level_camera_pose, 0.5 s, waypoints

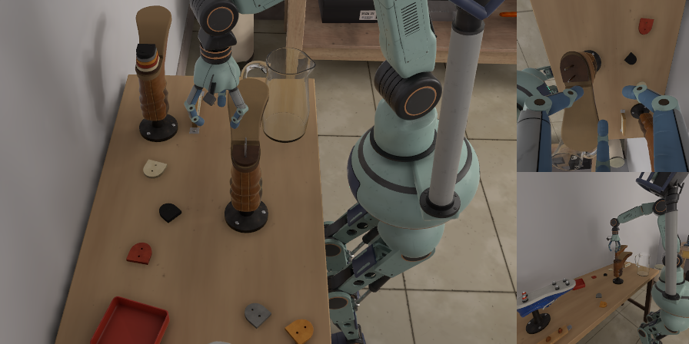R -74 834 922, -1 100 -1, -81 0 59, 66, tips 0 -41 147, 36 20 147, -35 21 147. Base. Camera 1144, 1 74 67, 100 -1 0
R481709481499600499419500559066t500500500i500500500m500500500 B500500500

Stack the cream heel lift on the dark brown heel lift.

R451737501499600499427500569066m500501500
